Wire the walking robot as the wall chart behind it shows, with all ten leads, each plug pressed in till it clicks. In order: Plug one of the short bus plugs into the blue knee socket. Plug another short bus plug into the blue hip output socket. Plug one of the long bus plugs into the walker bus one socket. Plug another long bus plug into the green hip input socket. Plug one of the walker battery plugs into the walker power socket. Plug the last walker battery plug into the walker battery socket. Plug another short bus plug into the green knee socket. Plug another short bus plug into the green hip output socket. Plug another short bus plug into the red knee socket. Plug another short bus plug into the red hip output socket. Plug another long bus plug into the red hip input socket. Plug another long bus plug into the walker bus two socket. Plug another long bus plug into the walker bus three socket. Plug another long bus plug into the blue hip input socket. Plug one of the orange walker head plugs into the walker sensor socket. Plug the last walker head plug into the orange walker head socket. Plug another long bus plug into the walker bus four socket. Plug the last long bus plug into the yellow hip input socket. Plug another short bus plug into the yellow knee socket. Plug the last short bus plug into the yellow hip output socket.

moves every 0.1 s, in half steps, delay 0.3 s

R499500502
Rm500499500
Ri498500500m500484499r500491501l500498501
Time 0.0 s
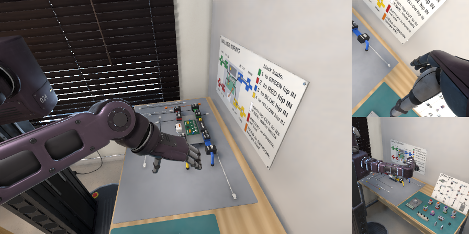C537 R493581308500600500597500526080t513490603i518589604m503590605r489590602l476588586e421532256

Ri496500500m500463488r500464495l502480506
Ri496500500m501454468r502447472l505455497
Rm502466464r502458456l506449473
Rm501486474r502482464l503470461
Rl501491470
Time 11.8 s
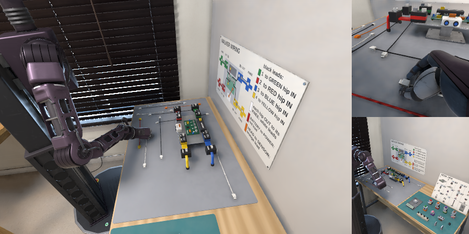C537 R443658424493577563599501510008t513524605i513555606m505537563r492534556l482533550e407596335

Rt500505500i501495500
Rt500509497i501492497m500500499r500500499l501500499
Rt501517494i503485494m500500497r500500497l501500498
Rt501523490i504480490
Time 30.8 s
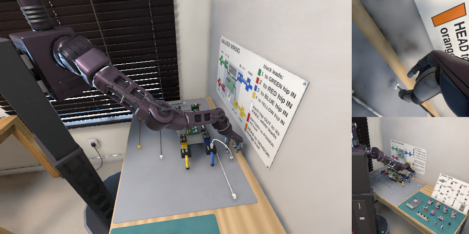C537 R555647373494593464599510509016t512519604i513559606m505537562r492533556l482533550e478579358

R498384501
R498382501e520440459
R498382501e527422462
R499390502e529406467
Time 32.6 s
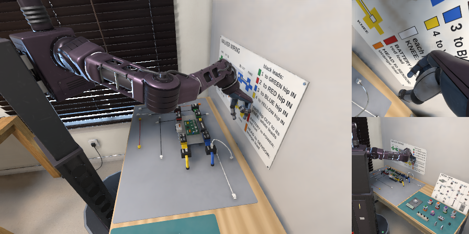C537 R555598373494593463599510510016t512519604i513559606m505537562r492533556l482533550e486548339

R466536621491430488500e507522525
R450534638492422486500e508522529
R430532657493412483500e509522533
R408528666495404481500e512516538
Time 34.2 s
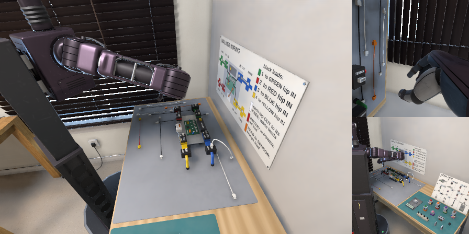C537 R483611460558569544440499580016t512519604i513559606m505537562r492533556l482533550e494554365

hold
hold
hold
B507501500
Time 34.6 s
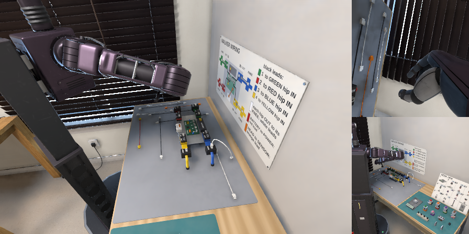C537 R475610461552567554428500569016t512519604i513559606m505537562r492533556l482533550e494553367

B521504499
B534506499
B537507499
B529505499
hold
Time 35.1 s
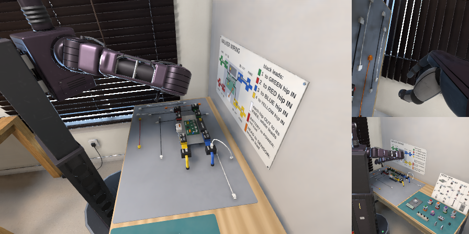C537 R477610464552566554428500570016t512519604i513559606m505537562r492533556l482533550e498553373

hold
hold
hold
hold
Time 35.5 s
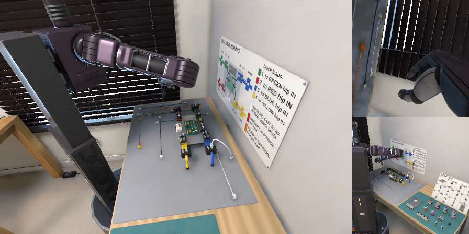C537 R483611475552567553428500570016t512519604i513559606m505537562r492533556l482533550e501553379

hold
hold
R498498499
hold
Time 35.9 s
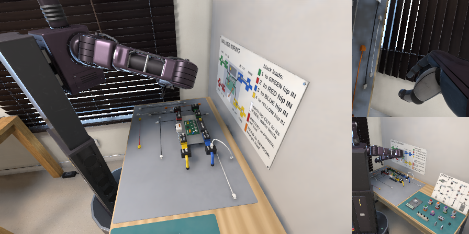C537 R482610474552567553428500570016t512519604i513559606m505537562r492533556l482533550e501553379

hold
R500498500t501501500i500498500
R509494494500506500500t500504500i500496499
R522486482501512502500t501510498i501490497m500500498r500501498l500500498
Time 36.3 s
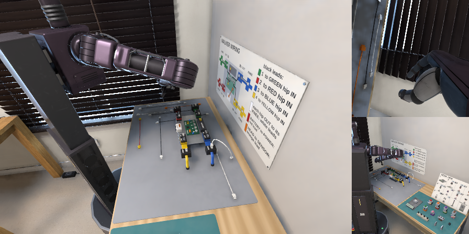C537 R482610474552567553428500570016t512519604i513559606m505537562r492533556l482533550e501553379

R543474466503522503500t500501500i499500500m499500500r500501500l501500500
R562462452505530503500i499503501m500500501l500500501
R574454445505536505500m500500501r500500501l500500501
R580450441505540505500
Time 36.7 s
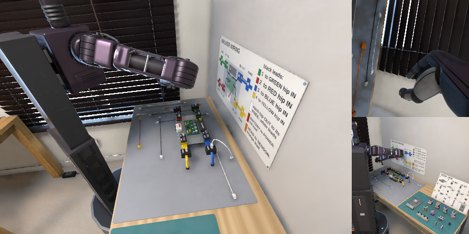C537 R486609471554567551432499574007t513525603i513553604m505537561r492534555l482533549e501551375

R583450438505542505500i500501500
R581454439505540505500
R576468436503540505500
R571484433503542505500
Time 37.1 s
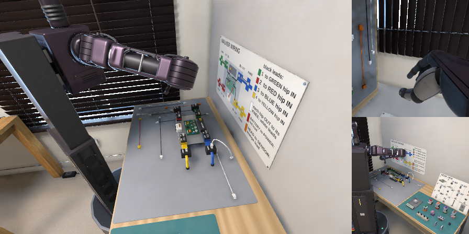C537 R502599459563568538454494588013t512521604i512557605m505537562r492534556l482533550e498544361

R565506427505542505500
R558524422505542505500
R555532419505540505500
R553534420505540505500
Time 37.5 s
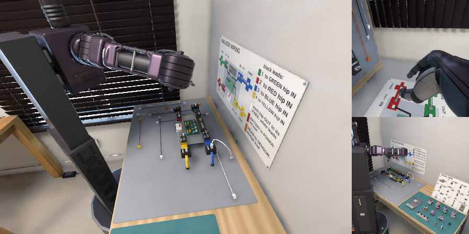C537 R516594447568569523477490597013t512521604i513558605m505537562r492534556l482533550e495540353

R555536419503542505500
R553536420503542505500
R555536419503542505500
R553536420503540505500
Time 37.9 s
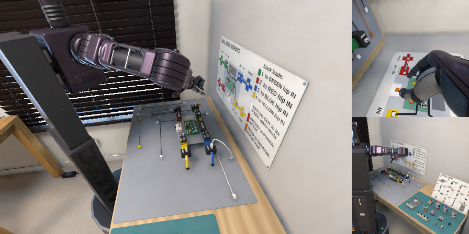C537 R528600430570571506506485599013t512521604i513558605m505537562r492534556l482533550e492537347

R555536419505542505500
R553534421505542505500
R547534429503542505500
R538534440503540505500
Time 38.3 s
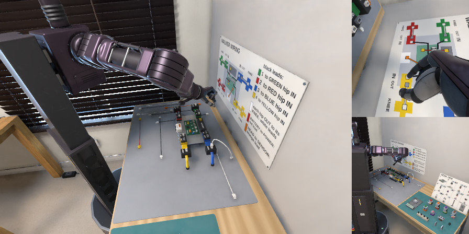C537 R539608413566575489535483592013t512521604i513558605m505537562r492534556l482533550e491536345

R524532458503540505500
R515532469503540505500
R506532478503540505500
R507530480505542505500e513522525
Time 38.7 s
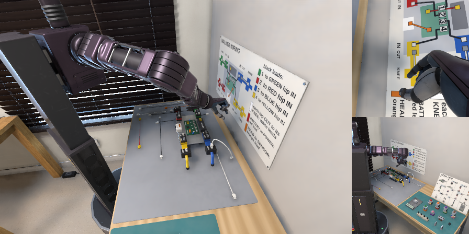C537 R549615398557578474560482578013t512521604i513558605m505537562r492534556l482533550e491537346

R507530480505542505500e514520529
R507528481505540505500
R505532480504540507500
R505530480504542507500
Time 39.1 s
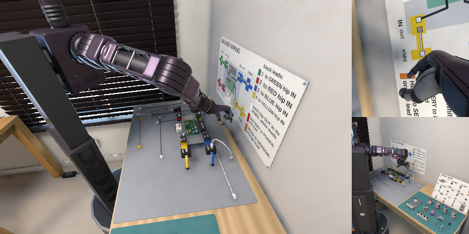C537 R551622391543581461582482554013t512521604i513558605m505537562r492534556l482533550e494543352

R506530478503542505500
R506530478503540505500
R506530478505540505500
R507530480505540505500
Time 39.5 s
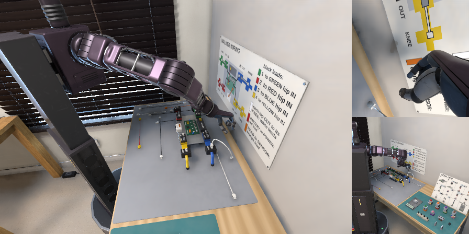C537 R552629386526584453595485527013t512521604i513558605m505537562r492534556l482533550e496548358

R507530480503540505500
R506530478503540505500
R506530478503540505500
R504532476503536505500
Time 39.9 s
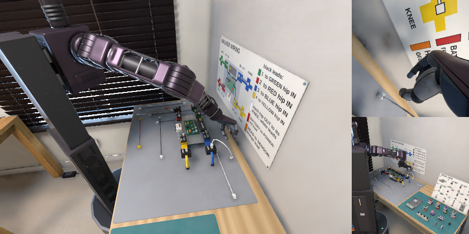C537 R554636381509587451599488499013t512521604i513558605m505537562r492534556l482533550e497553364

R503536479503526503500
R499536482502518501500
R497530488502510499500
R498520492
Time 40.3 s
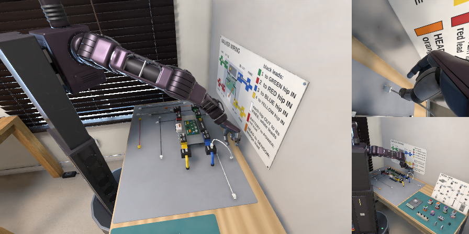C537 R554643377493588453596493472013t512521604i513558605m505537562r492534556l482533550e497560371

R497510497500500500500
hold
R498498501
hold
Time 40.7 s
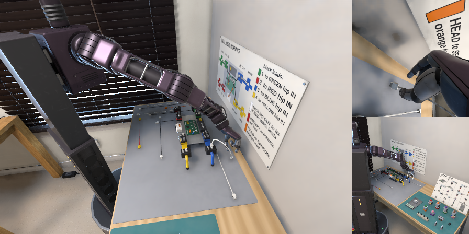C537 R554649374490589455594494466013t512521604i513558605m505537562r492534556l482533550e496563373

hold
R499504498
R498510494502500499500
R495518491
R495522489504498501500
R495524491
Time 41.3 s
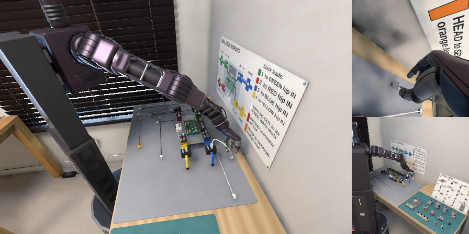C537 R555649374490589455594494467013t512521604i513558605m505537562r492534556l482533550e496564374

R496520493
R497516495
R497510497
R498504499
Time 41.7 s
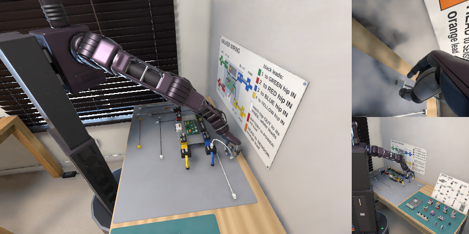C537 R554654372490590457594495467013t512521604i513558605m505537562r492534556l482533550e495566374

hold
hold
Rt500504500i500495500
hold
